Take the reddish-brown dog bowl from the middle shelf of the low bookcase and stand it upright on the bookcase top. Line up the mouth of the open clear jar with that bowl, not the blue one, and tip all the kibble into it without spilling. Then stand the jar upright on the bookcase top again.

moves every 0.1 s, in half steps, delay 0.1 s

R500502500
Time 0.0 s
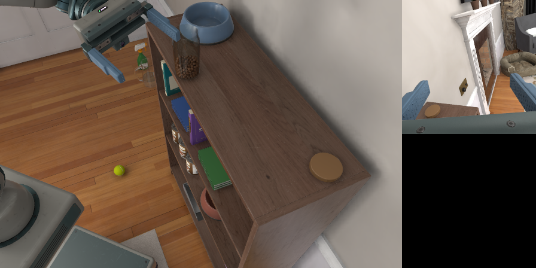C553 R478588352571511430429513431110e384550330

R500508500
R500520500e500518498
R500538500e498536496
R500550500e500544498
R500552500e500542500
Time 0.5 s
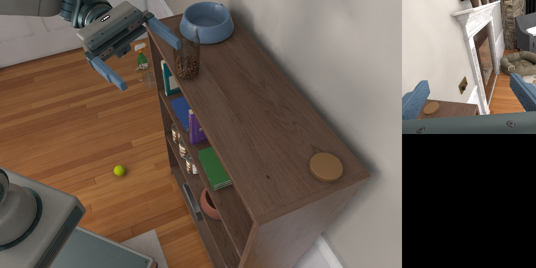C553 R478594352571511430429513431110e384554330

R500550502e500542500
R500546500e498542498
R500542500e498542496
R500532498e497542492
R500518500e497528492
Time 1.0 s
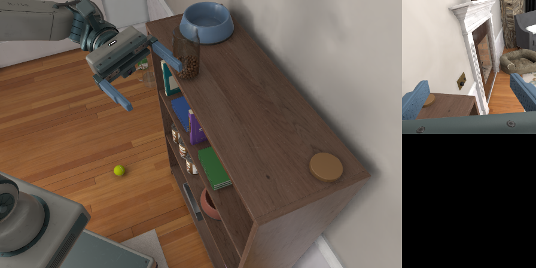C553 R478606352571511430429513431110e385566330

hold
hold
hold
hold
R503532506500496504500
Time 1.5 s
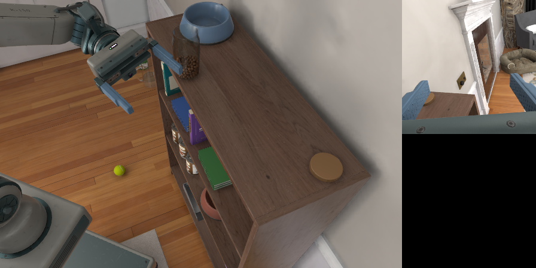C553 R478607352571511430429513431110e384569330

R505562512501490506497
R506586518501486508500
R506600520501482510500
R506608522503482512500
R506610522503482512495
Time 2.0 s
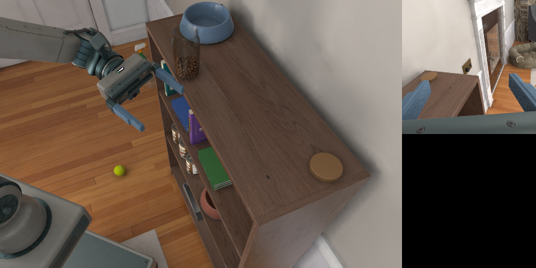C553 R479627356577516439437509423107e386570334

R506610522501482512500
R506608522501482512500
R506610522503480512500
R506610522503480512496
R506608522501482514500
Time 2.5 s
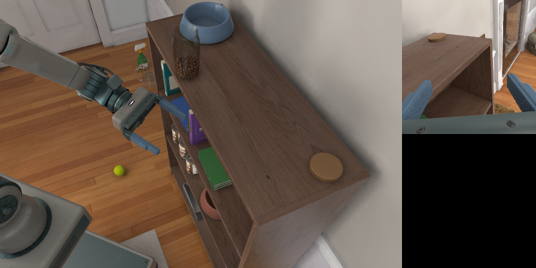C553 R481657361584526453450505413098e392573348

R504608522501482514500
R504610522503482512500
R504610522503482512496
R504610522501480512500
R504608522501482512500
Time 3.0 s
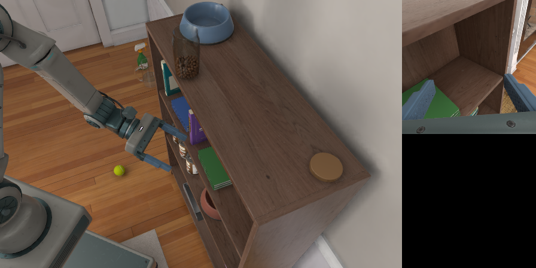C553 R482686367588536468465501406094e403582366

R504608522501482512500
R504608522503484510496
R502608520503486510500
R500608522501486510496
R500606520501486508500
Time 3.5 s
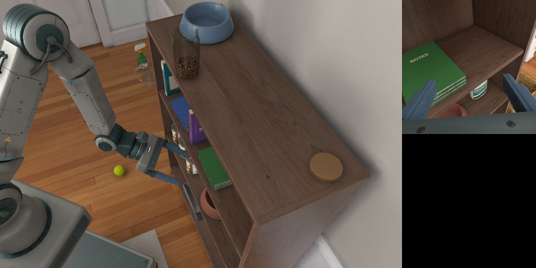C553 R483715373588545481479500402086e416601384

R500606520501488508496
R500606520501490508500
R498606520501492506496
R498608520501492506500
R498608520501492506495
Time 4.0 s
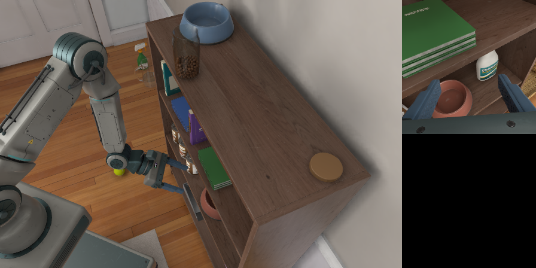C553 R483744378586550490489499401078e427626397

R500606520503492506500
R502606522503492506497
R508604521501494506500e520584504
R512604521499494506497e518582500
R520604520501494506500e516584497
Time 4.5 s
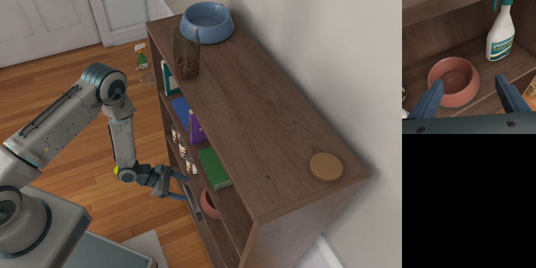C553 R484773384584554496495500400067e434652401

R524602520501494506500
R528594518500494504500
R530584517500494504497
R525564514500494504500
R519544508
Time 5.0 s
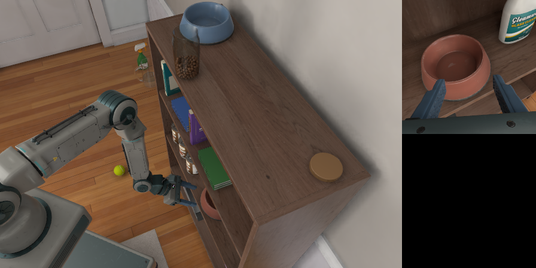C553 R491798389582558500500500400064e437676399

R508524503500498502500
hold
R500502502
hold
R504504498
R521512486500500504500
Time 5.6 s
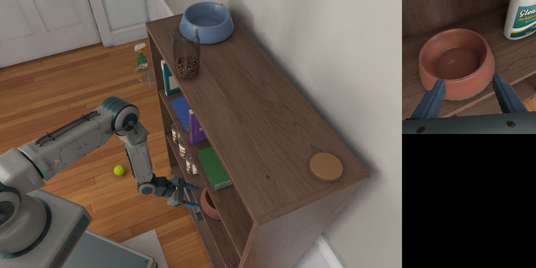C553 R493802389581559501501500400064e437681398

R544522474501502510500
R563532464499502514500
R571536460499500514500
R567540466499500512500
R562542476501500510500
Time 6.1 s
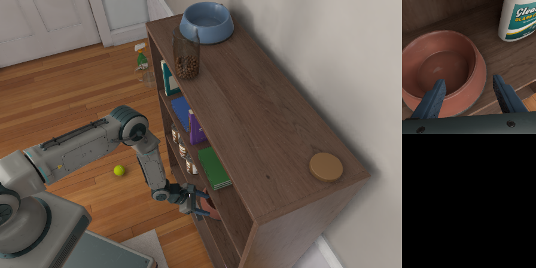C553 R504807383576565500500500400064e446684389

R555542489
R550544496500500502500
R540538498
R530530499
R516518501
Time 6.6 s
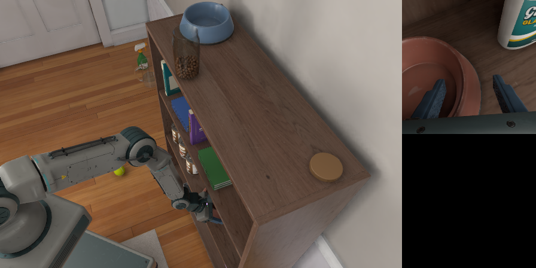C553 R519819379572569500500500400064e450696380

hold
R500502500
R500502500500500500460
R500502502500500500460
R500502502500500500460
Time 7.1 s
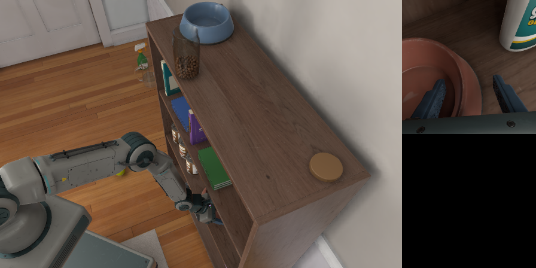C553 R522821379572569500500500400064e450698378

R500504498500500500468
R500502498
R500496498502500500500
R500486500506500499500
R496474500508500499500
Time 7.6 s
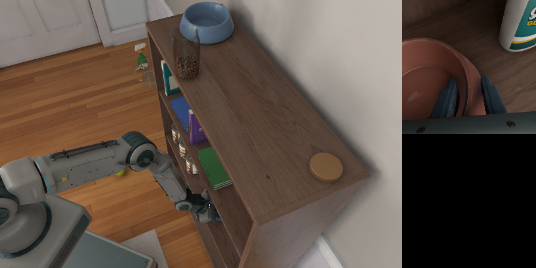C553 R522821379572569501500501400032e450698378

R494470501510500501500
R494480501508500501500
hold
hold
hold
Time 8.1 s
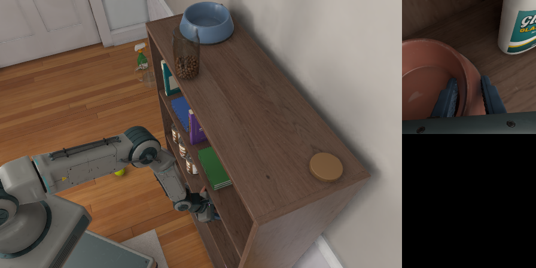C553 R521815379572569505500507400031e454691377

hold
hold
R502504502
hold
R500502500
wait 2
